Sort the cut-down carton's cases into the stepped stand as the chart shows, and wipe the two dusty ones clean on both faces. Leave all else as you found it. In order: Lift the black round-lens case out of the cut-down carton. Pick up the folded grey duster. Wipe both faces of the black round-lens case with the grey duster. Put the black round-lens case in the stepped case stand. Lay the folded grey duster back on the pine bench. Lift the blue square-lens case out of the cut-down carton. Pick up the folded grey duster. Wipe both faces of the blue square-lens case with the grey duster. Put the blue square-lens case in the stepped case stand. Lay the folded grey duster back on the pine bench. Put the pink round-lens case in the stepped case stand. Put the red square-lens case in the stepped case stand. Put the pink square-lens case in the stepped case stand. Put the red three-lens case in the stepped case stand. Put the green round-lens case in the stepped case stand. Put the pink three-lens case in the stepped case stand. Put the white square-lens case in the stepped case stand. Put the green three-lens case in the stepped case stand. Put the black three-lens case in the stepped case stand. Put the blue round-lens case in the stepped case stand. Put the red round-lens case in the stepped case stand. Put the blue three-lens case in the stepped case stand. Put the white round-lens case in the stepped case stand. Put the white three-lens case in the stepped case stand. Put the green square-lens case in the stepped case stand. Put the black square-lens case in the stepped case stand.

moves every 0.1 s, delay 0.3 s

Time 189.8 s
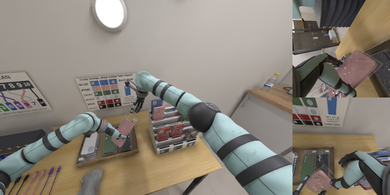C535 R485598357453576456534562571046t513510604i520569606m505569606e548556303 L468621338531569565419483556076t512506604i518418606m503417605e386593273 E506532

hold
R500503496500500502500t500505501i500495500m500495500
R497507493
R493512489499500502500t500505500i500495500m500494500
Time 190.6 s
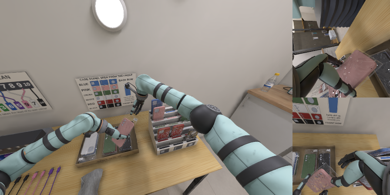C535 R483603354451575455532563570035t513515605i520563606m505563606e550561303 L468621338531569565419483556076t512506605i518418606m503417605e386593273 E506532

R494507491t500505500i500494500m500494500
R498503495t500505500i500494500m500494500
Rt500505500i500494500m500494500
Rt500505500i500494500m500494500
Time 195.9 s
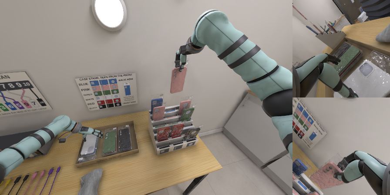C535 R544540370506599515476487596007t513528605i520547606m505547605e592539296 L414649346509600502403509478081t513514601i518407603m503407604e383588272 E506532

hold
L502498499
R501500498 L502498499
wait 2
R501498499
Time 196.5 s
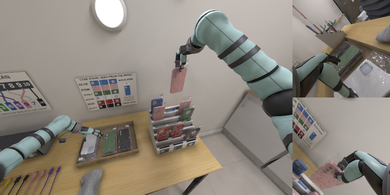C535 R544540370506599515476487596007t513528605i520547606m505547605e592539297 L414649346508600502403508478081t513514601i518407603m503407604e384588272 E506532

L501498499
R501501499 L501501499
R500506499499500500500 L501506498
R500515499 L501509498
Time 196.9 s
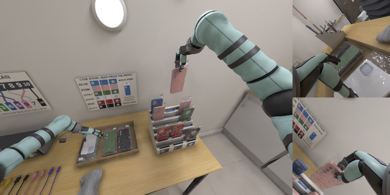C535 R544541370506599515476487596007t513528605i520547606m505547605e592539297 L414649346508600502403508478081t513514601i518407603m503407604e384588272 E506532

R500525499498500500500 L500509499
R500533498 L500506499
R501540497 L501504499
R503545496 L502502499
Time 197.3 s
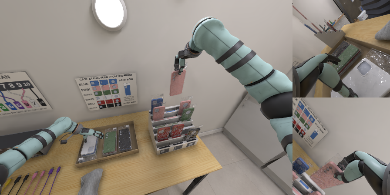C535 R543548370506599513476489596007t513528605i520547606m505547605e593543297 L414653346508600502403509478081t513514601i518407603m503407604e385591273 E506532

R503545497 L504502499
R501544498 L506501500t500498501
R500543498 L507501500t500497501
R500536500 L507500500t500495501
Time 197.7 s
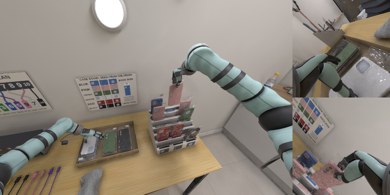C535 R543568370506599513476489596007t513528605i520547606m505547605e597555296 L414655346507600502403508478081t513517601i518407603m503407604e385591274 E506532

R501526502 L507500500
R501517503500502500500 L505497499t501494502
R500508504500505500500 L503492498t501494502
R498503504500505500500 L495489497500500500500
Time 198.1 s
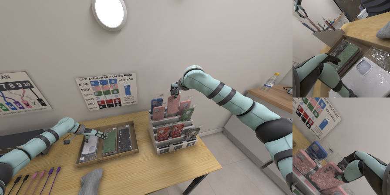C535 R543584370506599513476489596007t513528605i520547606m505547605e599564294 L417655347507600502403507478081t513516600i518407603m503407604e386591274 E506532

R499502502500501500500t502513495 L484487494499500503500t500501500
R498502500 L480489493499500504500
R495502498500498500500 L484492494499500503500
R495501497501497500500 L491495496499500502500
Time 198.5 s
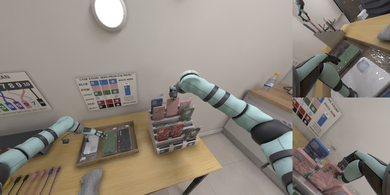C535 R543587372507599512480490597007t513528604i520547606m505547605e597566294 L414651345505600501403505478081t513511602i518407603m503407604e384589272 E506532

R497500498 L497497498t500501500
R501503499500498502500
R507509499499498504500
R512515499499499505500
